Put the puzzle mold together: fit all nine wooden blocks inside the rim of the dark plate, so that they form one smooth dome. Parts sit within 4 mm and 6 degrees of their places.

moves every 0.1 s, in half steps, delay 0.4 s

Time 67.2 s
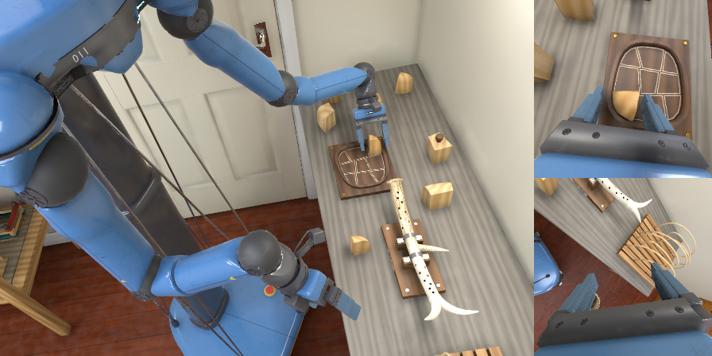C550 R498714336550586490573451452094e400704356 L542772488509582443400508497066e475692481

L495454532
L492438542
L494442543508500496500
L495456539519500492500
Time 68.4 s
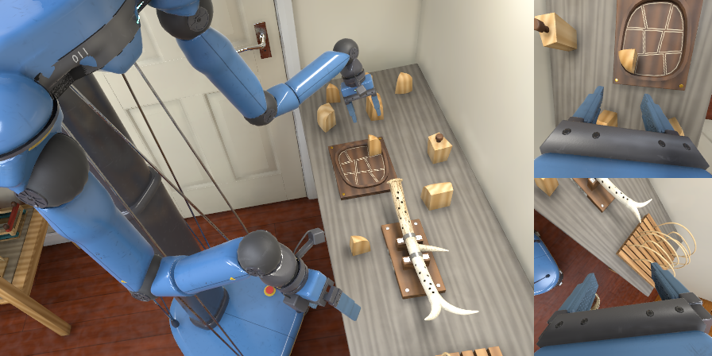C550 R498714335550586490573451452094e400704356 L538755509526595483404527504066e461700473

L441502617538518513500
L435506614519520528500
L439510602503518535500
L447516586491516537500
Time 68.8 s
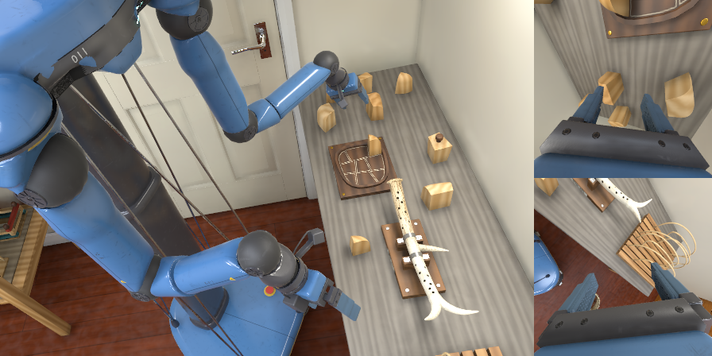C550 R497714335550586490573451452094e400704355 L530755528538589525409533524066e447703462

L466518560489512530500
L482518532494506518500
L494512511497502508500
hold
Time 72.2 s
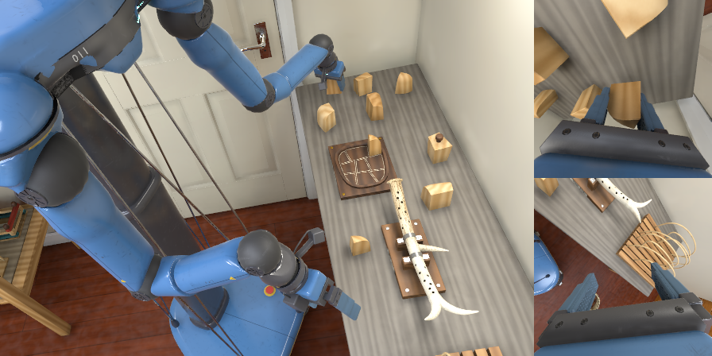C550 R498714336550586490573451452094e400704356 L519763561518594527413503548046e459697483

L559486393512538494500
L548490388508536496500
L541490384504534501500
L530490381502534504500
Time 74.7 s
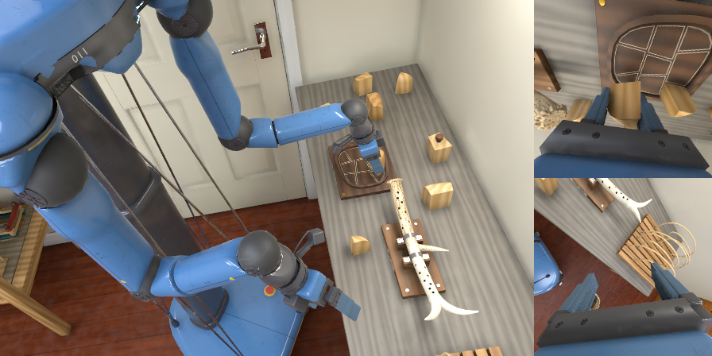C550 R498714335550586490573451452094e400704356 L540765464529596498498503600046e444704456

L501516498
L502506497
L502504497
L501504498
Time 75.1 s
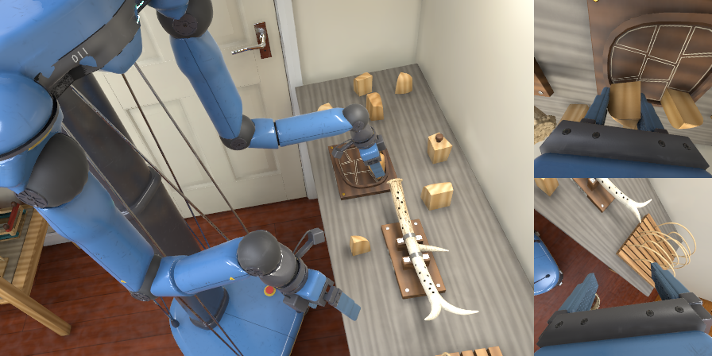C550 R498714335550586490573451452094e400704356 L541771465529596498497503600046e445704456

hold
hold
L500502500500500500514
hold
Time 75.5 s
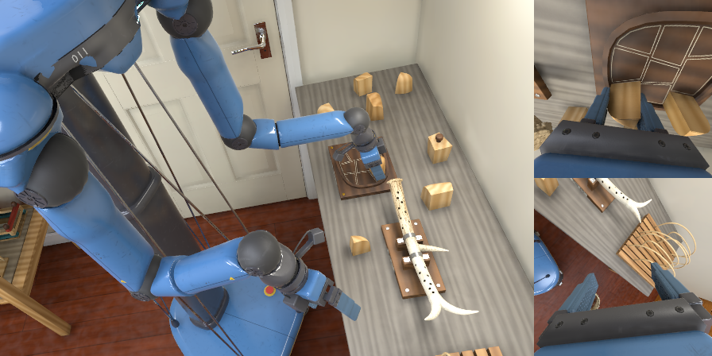C550 R497714335550586490573451452094e400704356 L541773465529596498497503600046e446704456

hold
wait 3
L498492499
L494480501
L487460500
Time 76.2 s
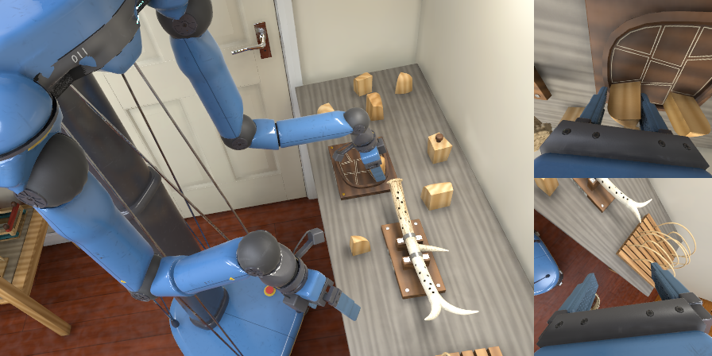C550 R497714335550586490573451452094e400704356 L541773465529596498497503600060e446704456

L480438502
L476420501
L477406500501504498500
L478394498504510498500
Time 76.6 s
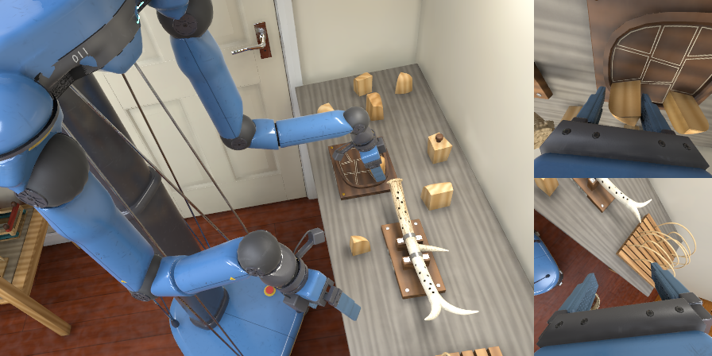C550 R498714335550586490573451452094e400704356 L540770465529596498497503600060e444704456

L479384494507516495500
L482386481509528492500
L486396469513544490500
L492424453519558489500
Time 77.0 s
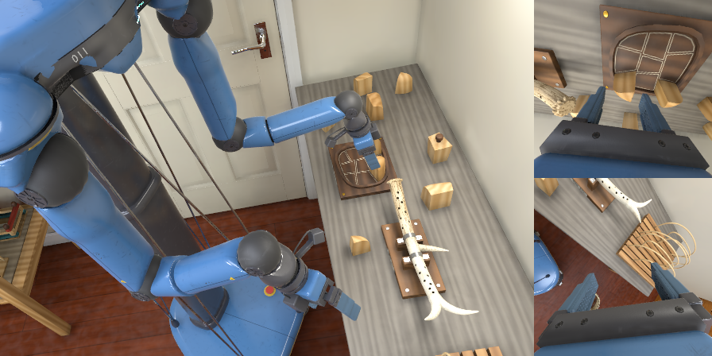C550 R497714335550586490573451452094e400704356 L536751465530595498500502600060e439704456

L500460436523568487500
L503492426525578484500
L500516416528584484500
L493530413528584487500
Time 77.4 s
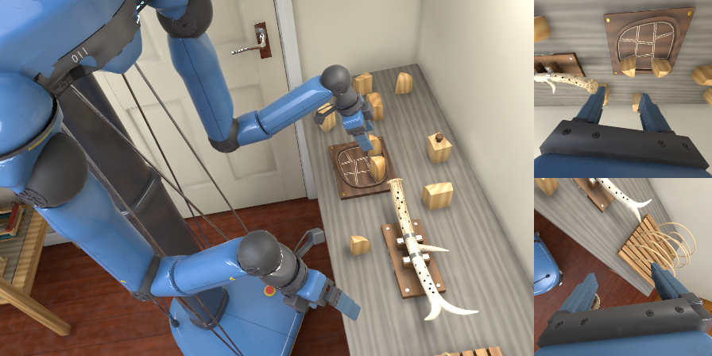C550 R498714335550586490573451452094e400704356 L532727460536593498525492596060e437704456

L484534411528584487500
L477536410531586486500
L467538410534586486500
L459538414538584487500
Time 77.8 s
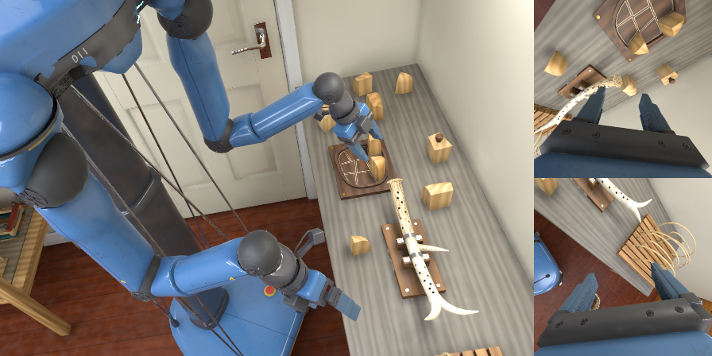C550 R498714335550586490573451452094e400704356 L532726445543590494568472568060e433704456

L450538418543584488500
L444538425547580489500
L440538434553576488500
L438540443560572489500
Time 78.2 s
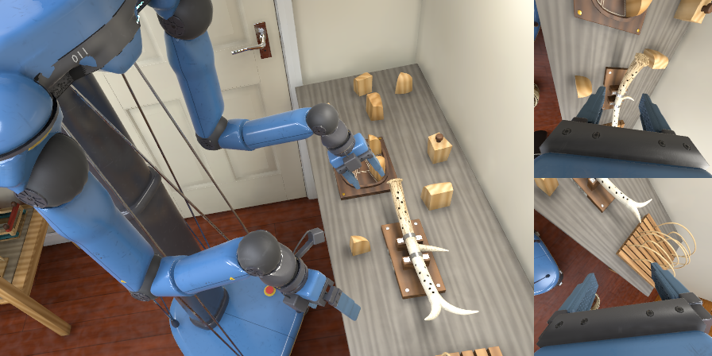C550 R498714335550586490573451452094e400704356 L526735423545588487589454496060e427703461

L439542454566566491500
L450544466563558494500
L469548478557546496500
L487546490542532498500
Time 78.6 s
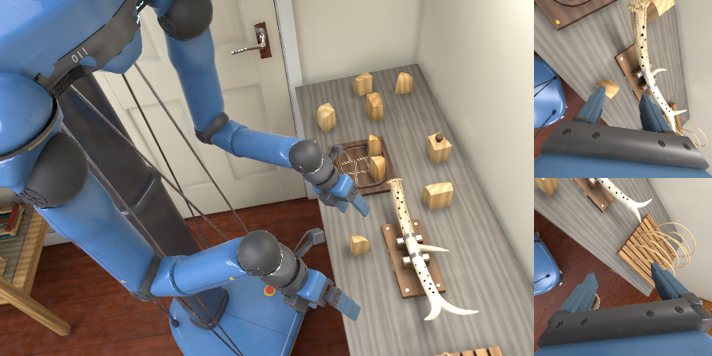C550 R498714335550586490573451452094e400704356 L515743408546588492567459438060e428703464

L503536500526516500500
L508522503510506500500
L503508502
L500502503500500500500
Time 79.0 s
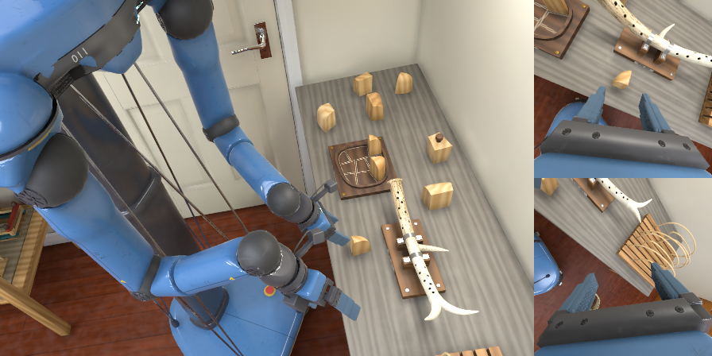C550 R497714335550586490573451452094e400704356 L505753400552584513529496404060e434704462

hold
hold
L509510502499500502493
L519522505
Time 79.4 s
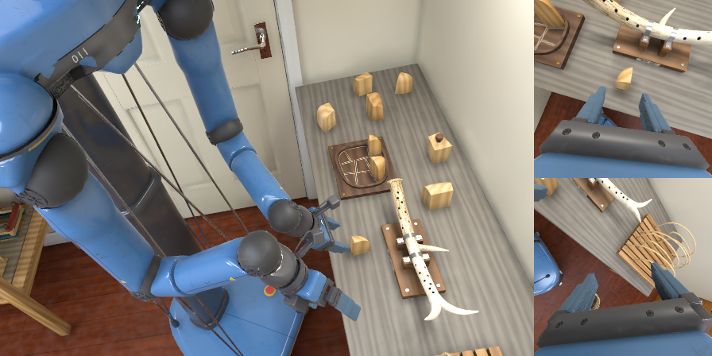C550 R498714335550586490573451452094e400704356 L505758401554582518521508403060e436704460

L531540509
L538554513
L538554513498500499496
L533548510
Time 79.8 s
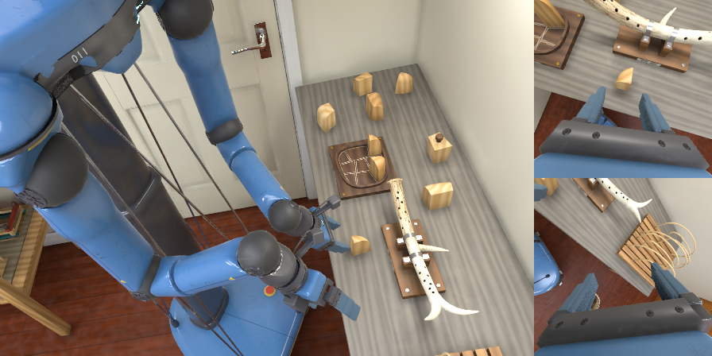C550 R497714335550586490573451452094e400704356 L506759401553583518521508403060e436704460

L522536507
L513520506
L506508502
hold
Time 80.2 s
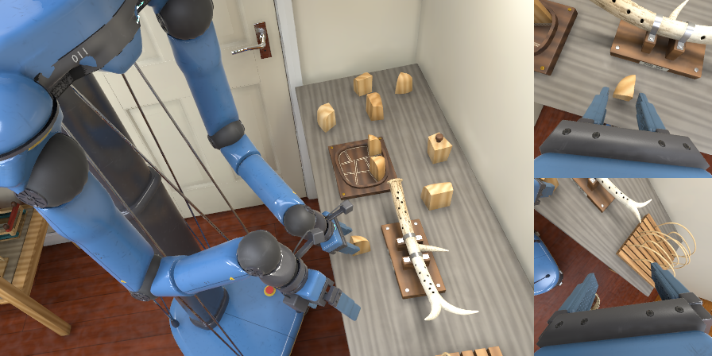C550 R498714335550586490573451452094e400704356 L515771404553583518522507403049e438704456

hold
L499500502
hold
L500500500500500500493
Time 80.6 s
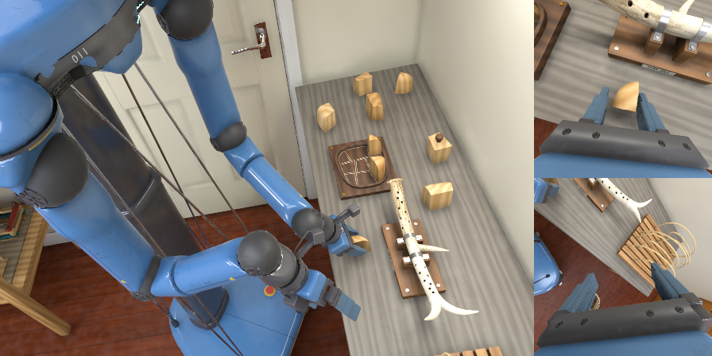C550 R497714335550586490573451452094e400704356 L518775404553583518522507403049e439704454

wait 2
L500498500500500500493
hold
L500500500500500500493
hold
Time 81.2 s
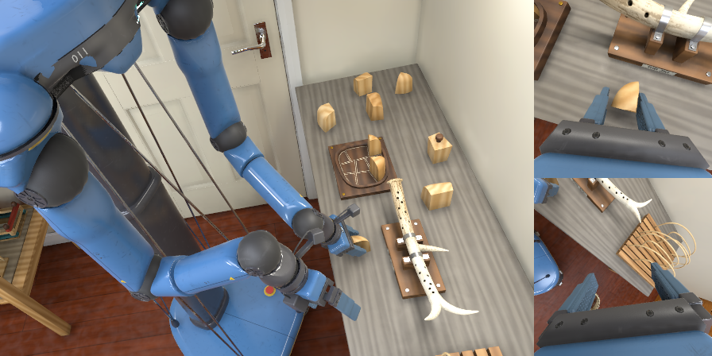C550 R498714335550586490573451452094e400704356 L517775405553583518522507403042e439704455

hold
L500494500
L500482500
L498464506496496502500
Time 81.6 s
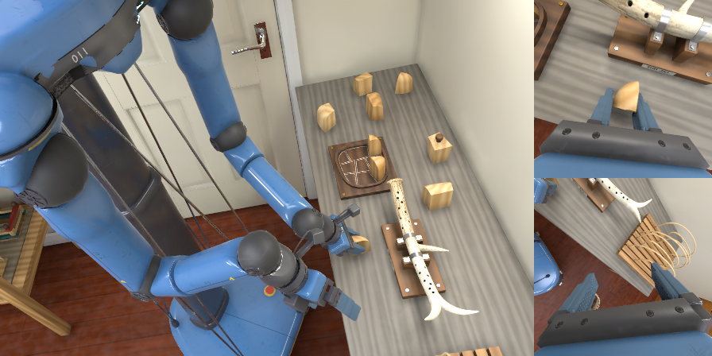C550 R498714335550586490573451452094e400704356 L518775405553583518522507403035e439704454

L498448516488488503500
L499446540475474506500
L500458571465460508500
L501474595461450507500
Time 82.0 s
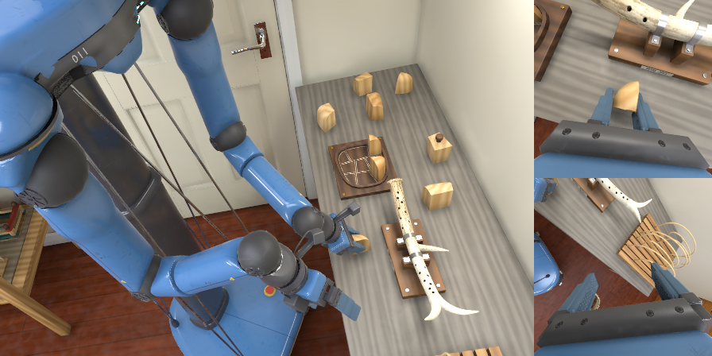C550 R498714335550586490573451452094e400704356 L517773405553583518522507403035e439704455

L503488609464442507500
L502496616473438509500
L503498619480436509500
L501498621490434510500
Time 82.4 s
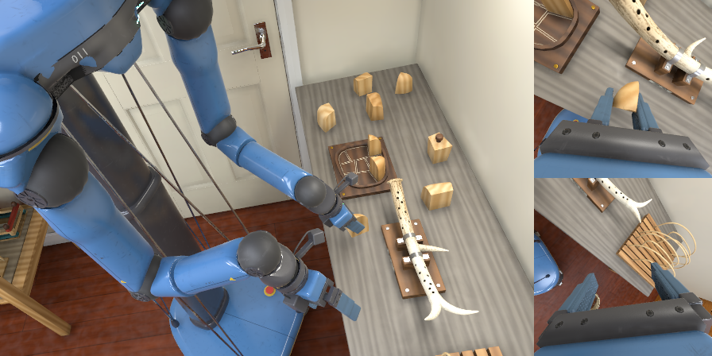C550 R498714335550586490573451452094e400704356 L517762416545589511544488411035e432704461

L501498621501432511500
L500496620510434516500
L498496616517436521500
L497498607524440521500
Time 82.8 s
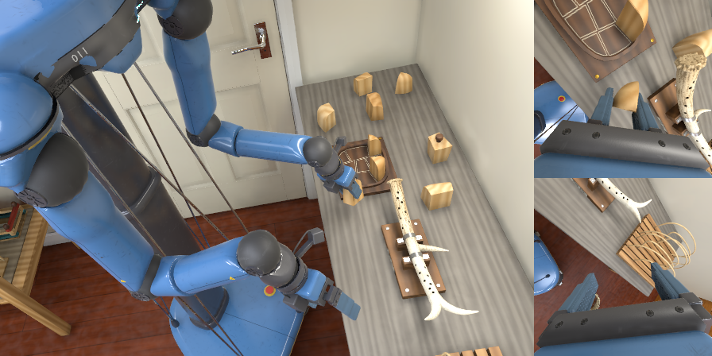C550 R497714336550586490573451452094e400704356 L518761442534593511580477445035e422702462

L496498596530446524500
L494498582531454525500
L495500565529462521500
L497506546525472517500
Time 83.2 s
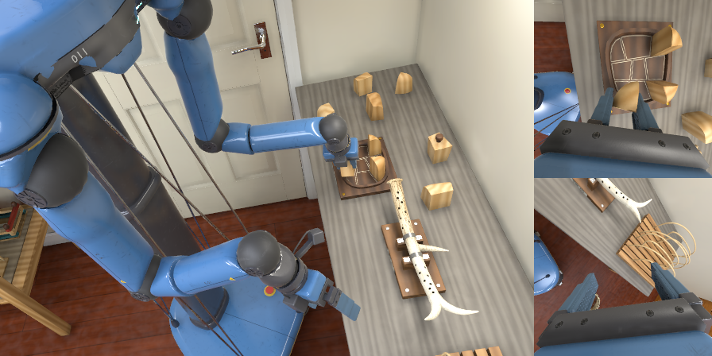C550 R497714335550586490573451452094e400704355 L517761468512595530599490490035e428703456

L497508526517484511500
L499506512509492505500
hold
L500500500502500501500
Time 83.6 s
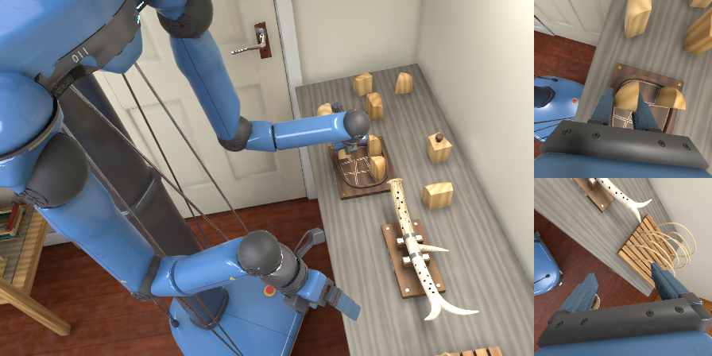C550 R498714335550586490573451452094e400704356 L515762485482585550597506524035e446704456

hold
hold
L505516497
L509532495
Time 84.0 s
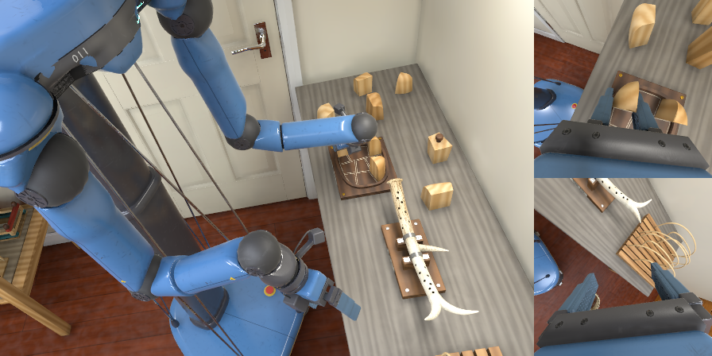C550 R498714335550586490573451452094e400704356 L515763487478582552596507528035e449703456

L508534496498500499500
L501530498
L496520502
L495508503500500500500
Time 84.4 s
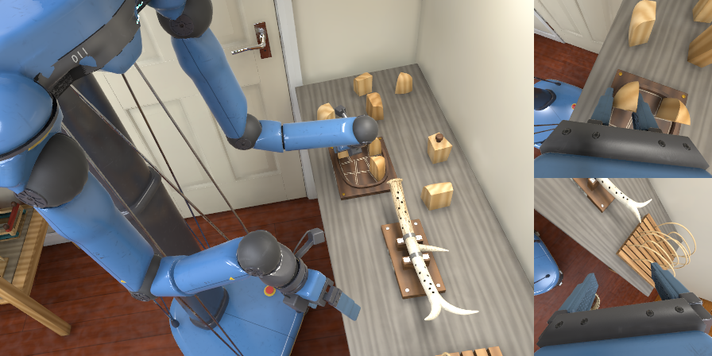C550 R497714335550586490573451452094e400704356 L516765486478582553596508528035e449703456

L495504503
L499504502
hold
L500502500
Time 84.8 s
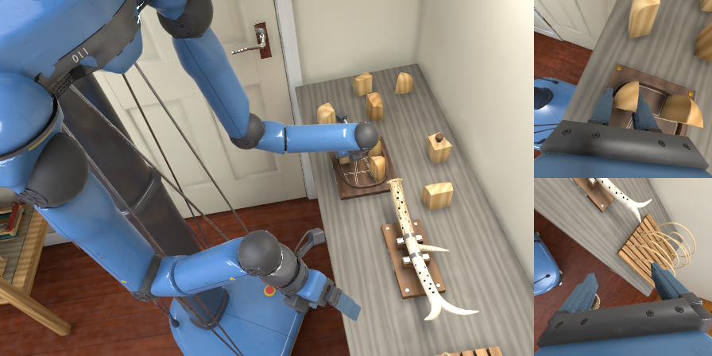C550 R498714335550586490573451452094e400704356 L516771486478583552596508528035e451703456

hold
hold
L500502500500500500536
hold
hold
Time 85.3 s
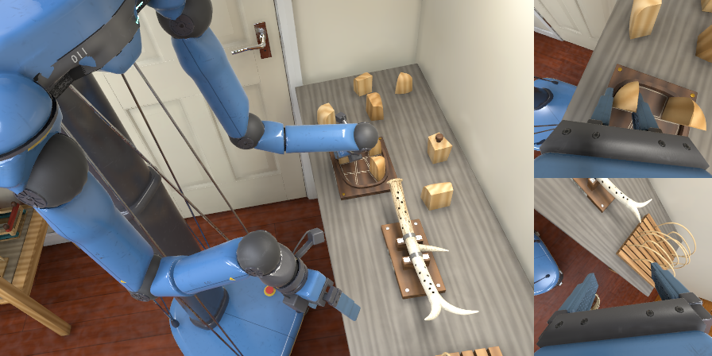C550 R497714335550586490573451452094e400704356 L516771487478582552596508528035e451703456

hold
hold
hold
L501494496
L503482490
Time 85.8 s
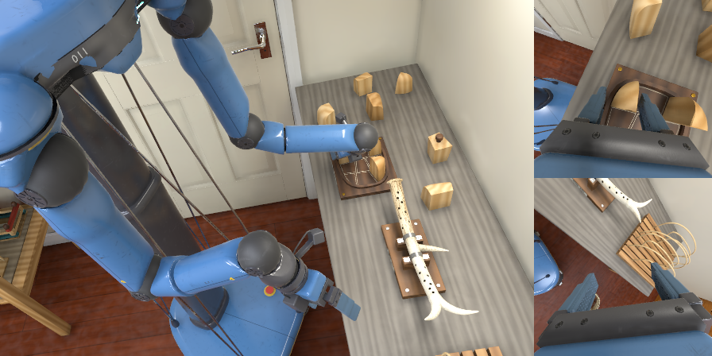C550 R498714335550586490573451452094e400704356 L516772487478582552596508528071e451703456

L509464479
L514446466
L519428456498502499500
L520416455495504496500
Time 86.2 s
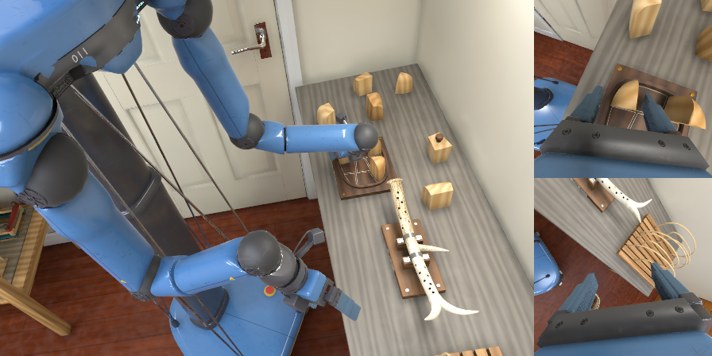C550 R498714335550586490573451452094e400704356 L516770486478582552596507528071e451703455

L526408451487510490500
L529400447476518481500
L532406446468526472500
L535426449466534466500
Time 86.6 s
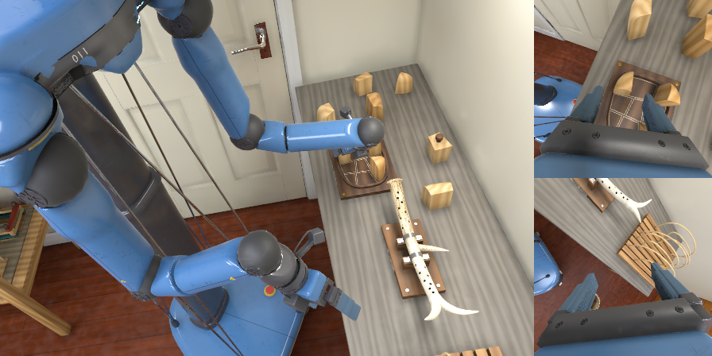C550 R498714335550586490573451452094e400704356 L520757478480583552596507527071e452703455

L536448454467540464500
L535464459470544461500
L537476460474546459500
L537482460479548458500
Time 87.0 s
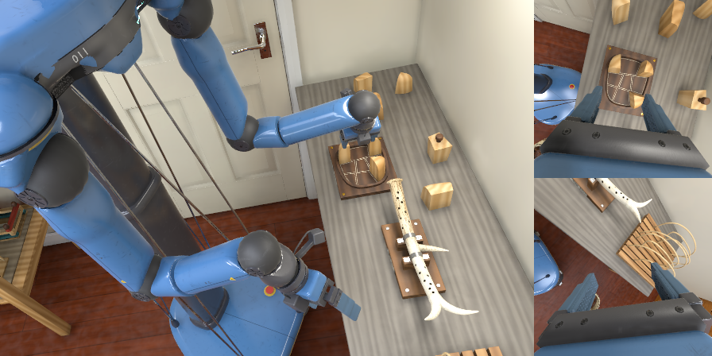C550 R498714335550586490573451452094e400704356 L527735465507594533599490508071e448704454

L538482456488554460500
L541482451501562463500
L548480446520570472500
L550482440538574484500
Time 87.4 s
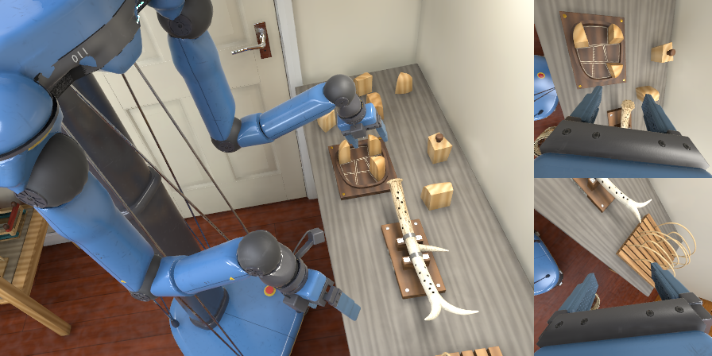C550 R497714335550586490573451452094e400704356 L535729457538592509591464482071e439704456

L550488443551572497500
L546500452558562510500
L547522463555550518500
L554552477545538518500
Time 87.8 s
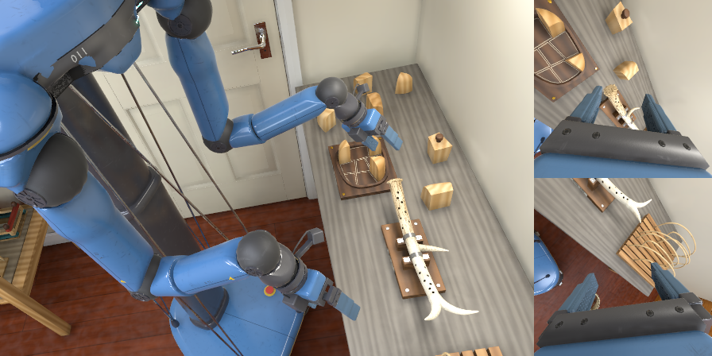C550 R497714336551586490573451452094e400704356 L544725446558581490561449439071e434704456

L556580491532528515500
L557600502521518509500
L553602507512510504500
L547594509506504502500
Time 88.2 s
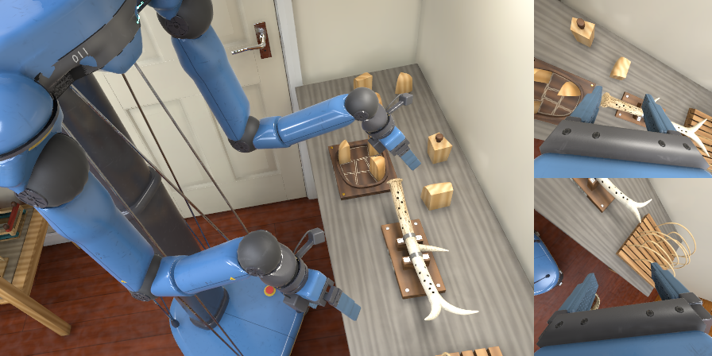C550 R498714335550586490573451452094e400704356 L555728436548588501528486405071e451703453

L535574507502502501500
L521550506
L512528504
L503510502
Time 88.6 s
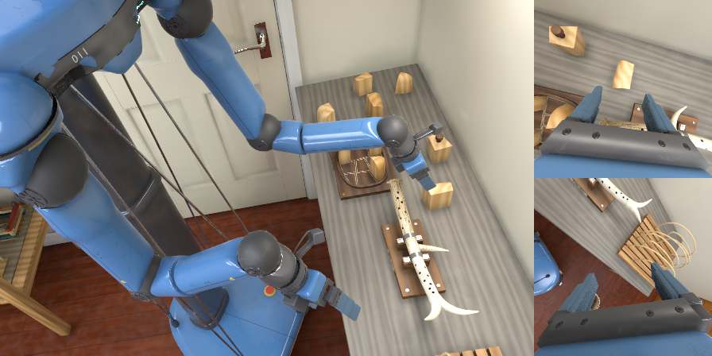C550 R498714335550586490573451452094e400704356 L569752436542590509516503401071e466699449

L499500502501500498500
hold
hold
L510518503500498500493
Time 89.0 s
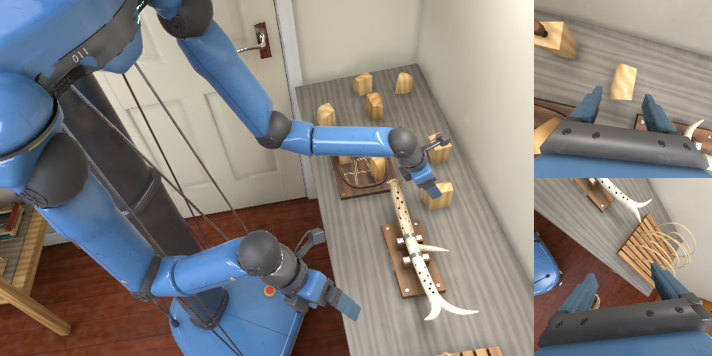C550 R498714335550586490573451452094e400704356 L572759437542590509515503401071e469698449

L521538506
L529554508498500499500
L533564506
L526552505
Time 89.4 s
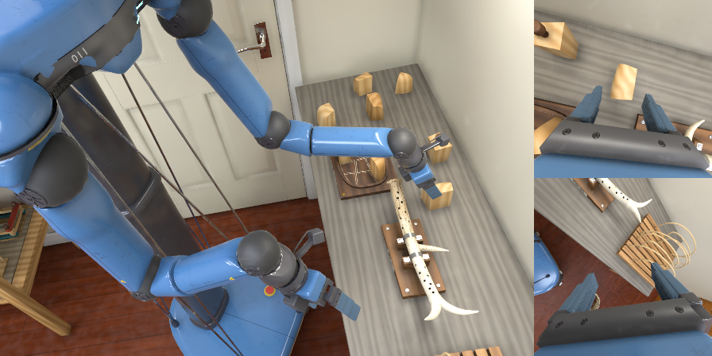C550 R497714335550586490573451452094e400704356 L573760437542590510516503401071e470698449

L516534505
L506516502
hold
hold
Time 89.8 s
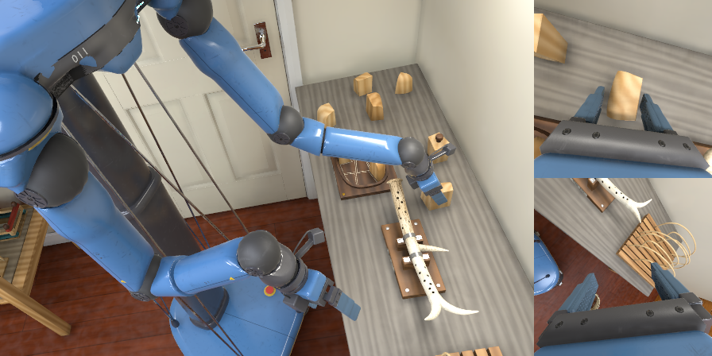C550 R498714335550586490573451452094e400704356 L579773439543590509516503401064e480693448

hold
L500500500
hold
L500500500500500500493
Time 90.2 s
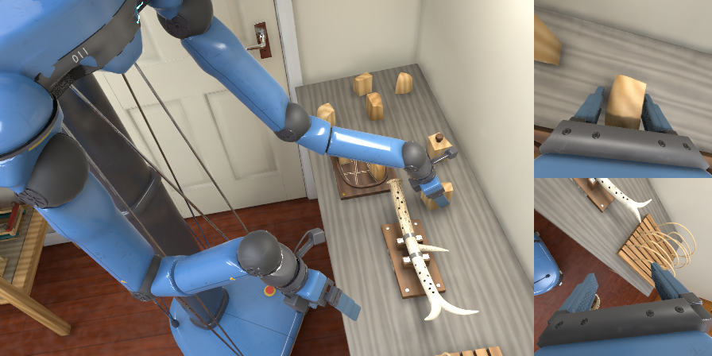C550 R498714335550586490573451452094e400704356 L580775439543590509516503401064e482692447

hold
hold
hold
L500500500500500500493
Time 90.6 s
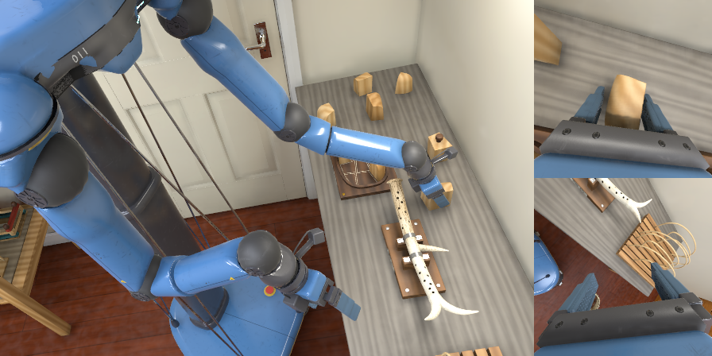C550 R498714335550586490573451452094e400704356 L580775439543590509516503401064e482692447

hold
L500500500500500500493
hold
hold
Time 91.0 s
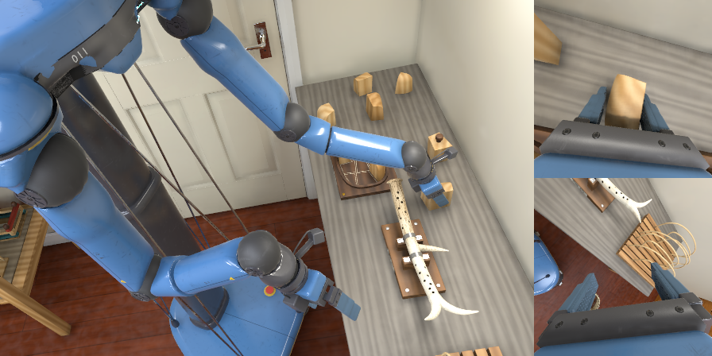C550 R497714335550586490573451452094e400704356 L580775439543590509516502401052e482692447

hold
L500492500
L502480501
L503454500
L501424498
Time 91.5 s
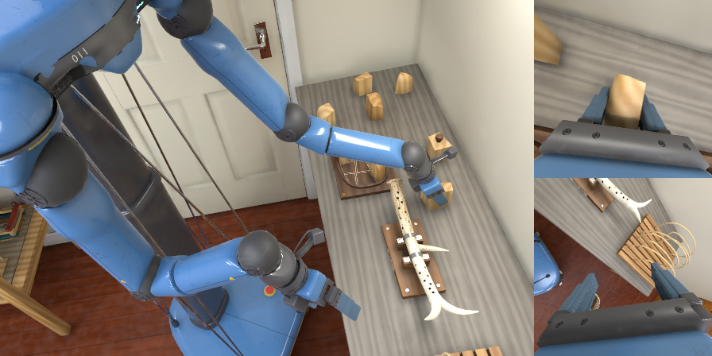C550 R498714335550586490573451452094e400704356 L580775439543590509516502401051e482692447

L497400498498500499500
L494382498
L492374497497502498500
L491372493495504496500
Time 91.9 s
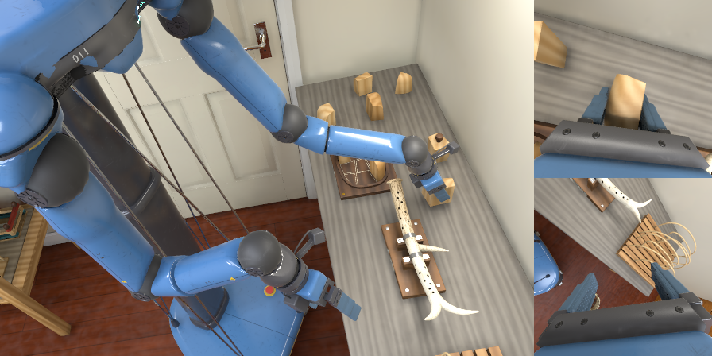C550 R498715335550586490573451452094e400704356 L580768439543590509516502401051e480694448

L482378488494504495500
L471384479492506494500
L454408471489508494500
L436442462486510492500
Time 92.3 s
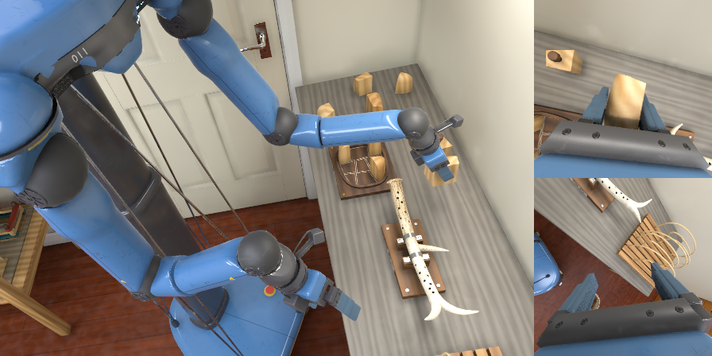C550 R498714335550586490573451452094e400704356 L578738438545589506514499401051e474696449

L418478453485512493500
L401502445485512496500
L392516440488512499500
L388520439494512501500
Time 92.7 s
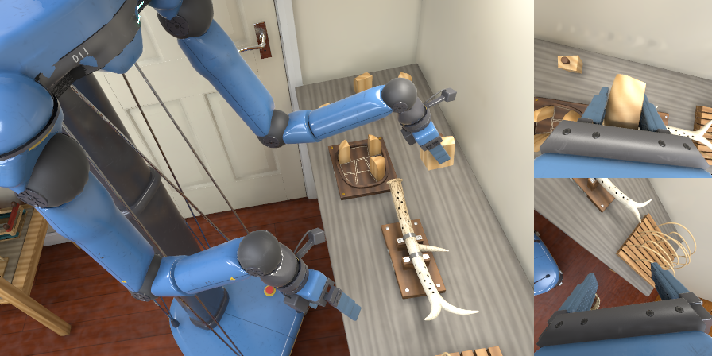C550 R498715335550586490573451452094e400704356 L571720433549587498509492401051e471698449

L388522442503510505500
L388524445511508509500
L393534448517506508500
L405552456521504506500
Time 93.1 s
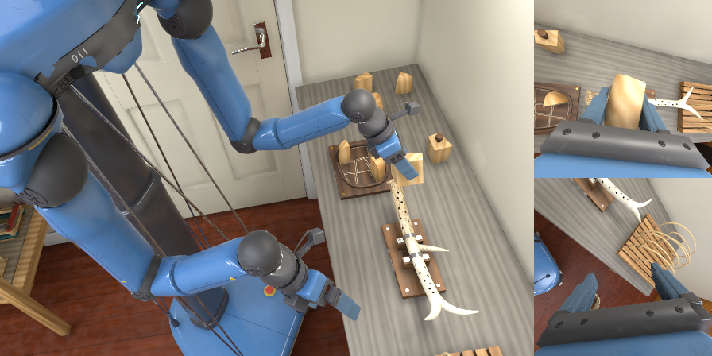C550 R498714335550586490573451452094e400704355 L549721421551585486500483401051e452703451

L426570467519502505500
L454582481515502504500
L478574493509502502500
L492552497504500501500
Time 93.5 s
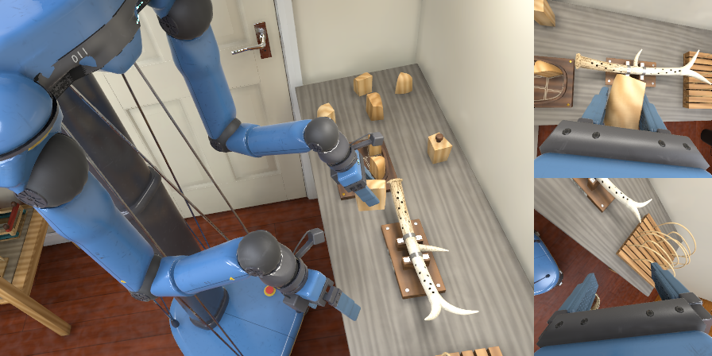C550 R497714335550586490573451452094e400704355 L525727409546588492495493400051e438704456

L498528499
hold
hold
hold
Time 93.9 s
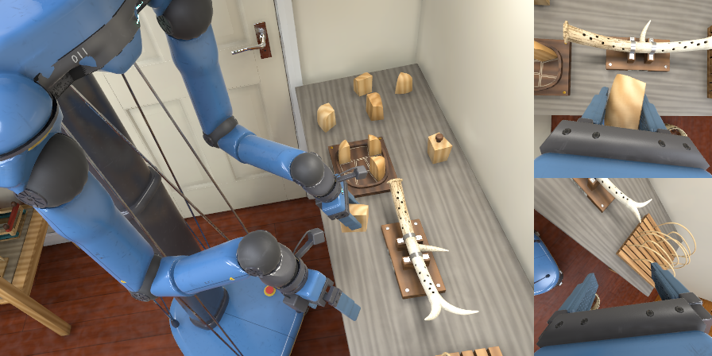C550 R498714335550586490573451452094e400704356 L516743405544590500495503400051e433704460

hold
hold
L497498500
hold
